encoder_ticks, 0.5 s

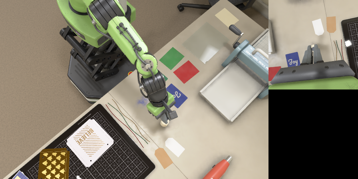R joints -72 64 20 65 14 25 159, 113 619 86, 1 45 -89, 100 -1 0, 10. Torso joints 177. Camera 342 679 969, -23 -25 -94, -74 67 0
1226,2779,2278,2785,2208,2329,3853,10,177

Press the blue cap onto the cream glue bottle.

1226,2780,2279,2787,2208,2328,3853,59,177
